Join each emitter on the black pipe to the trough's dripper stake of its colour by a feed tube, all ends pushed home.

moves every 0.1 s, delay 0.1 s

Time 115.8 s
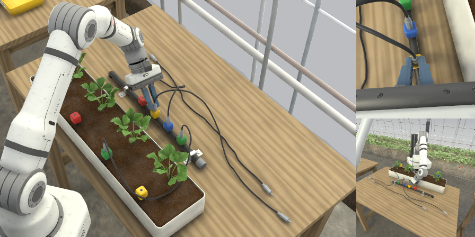C549 R485794513531582452415501447010e442681480

R500507499
R500502500500500501500
R500499500
R500497500499500500500
hold
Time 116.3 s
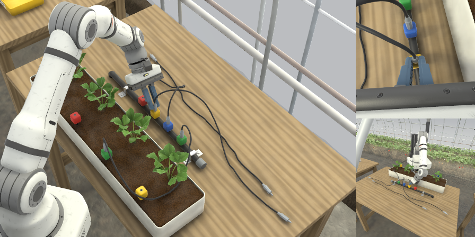C549 R485794513531582451415500447010e442681479

hold
R500499499500500500500
hold
hold
hold
R500499500500500500500
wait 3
R500500500500500500515
hold
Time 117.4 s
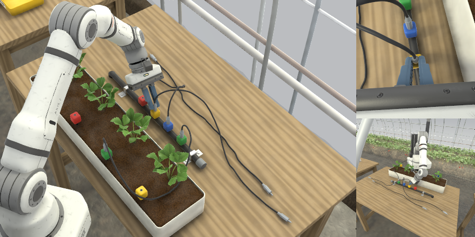C549 R485794513530582451415500447010e442681479

hold
hold
hold
R499493502499498500500
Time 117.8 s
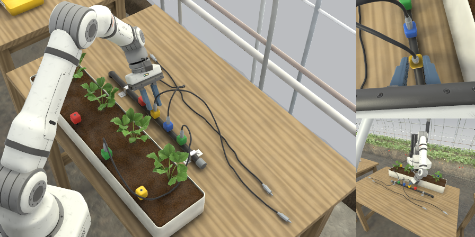C549 R485794513530582451415500447025e442681479

R498482507498496501500
R502470509495490503500
R509464506492482507500
R518461500489477509500
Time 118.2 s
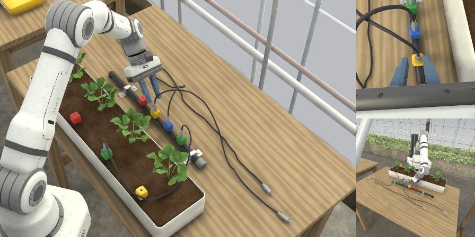C549 R486784516534580451424492435025e440677477

R524460494487475510500
R529462489486475511500
R532466484486475512500
R534469480485475512500
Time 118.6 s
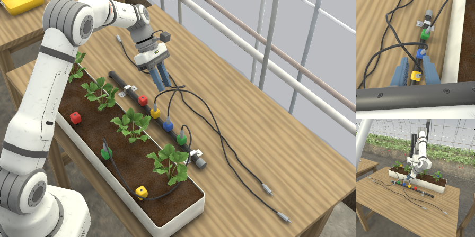C549 R497768512539577449454469417025e442671471

R535472478485475512500
R536476476484475512500
R537479473484476512500
R537484471484476512500
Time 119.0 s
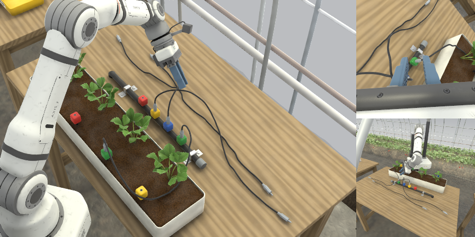C549 R514757501545573448496443418025e446667464

R537486470484477512500
R536491468483477513500
R536493467482477513500
R535497467482477513500
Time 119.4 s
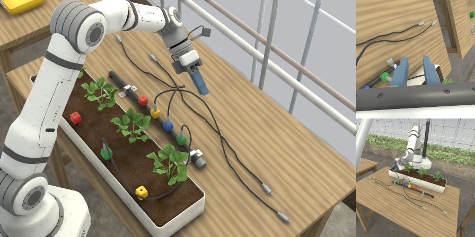C549 R527754490549569447528430435025e451664457

R534501466482478513500
R534505465483479514500
R533507464482479514500
R532510463482479514500
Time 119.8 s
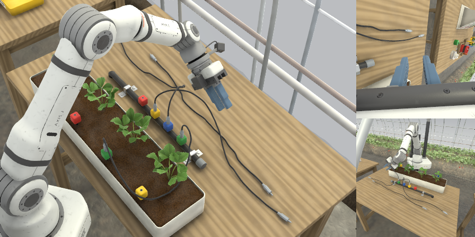C549 R542755475552566446559426466025e458664451

R530514464481479514500
R529518464481479514500
R528520464481480515500
R526523464482480515500
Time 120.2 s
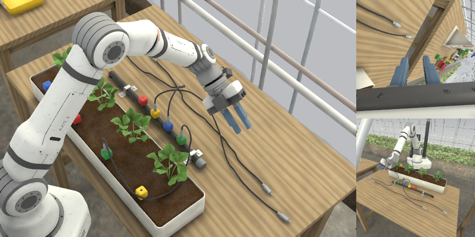C549 R554762460555563444577437505025e465666447

R525527464482480515500
R523530465481480515500
R521533466481481515500
R519535468481481515500
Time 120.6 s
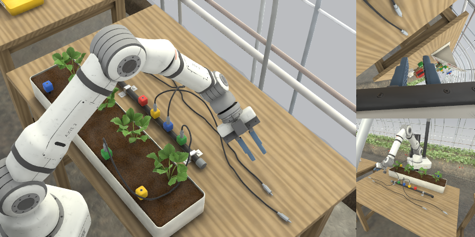C549 R563775446557560444582461542025e475672443

R517538469481481515500
R514538472482482515500
R511537476483483514500
R508532483487488510500
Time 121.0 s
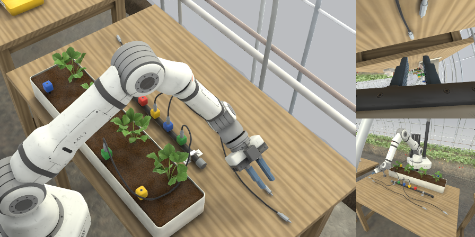C549 R570790434559558444573492568025e484682440

R505526488493494505500
R504517493
R502507497500499500500
hold
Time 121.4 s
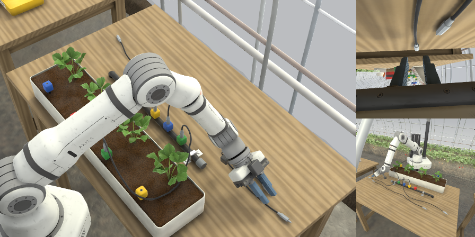C549 R571798430559557444569500573025e489687440

hold
hold
hold
R508503493500501500500
R517507485500502500500
